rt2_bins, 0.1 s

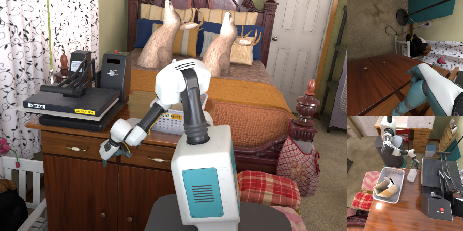R 455 -433 56, -13 -71 -69, 82 32 -48, 71, tips 14 -12 123, 15 104 124, 6 44 74, -10 40 66, -22 39 59. Camera 33 913 829, 12 -92 -36, -99 -16 7

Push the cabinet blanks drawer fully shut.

0 128 129 128 128 128 128 66 129 128 128 128 128 128 128 128 128 128 128 128 128 128 128
